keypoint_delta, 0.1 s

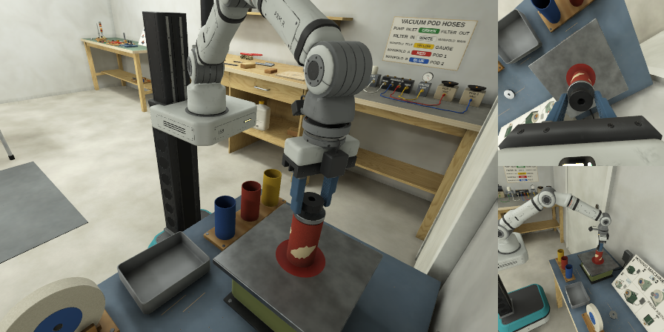R 123 287 381, 1 100 -1, 92 0 38, 51. Base. Camera 549, 2 50 87, 100 -5 0

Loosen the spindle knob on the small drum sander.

R500500500495501535505500465 B500500500
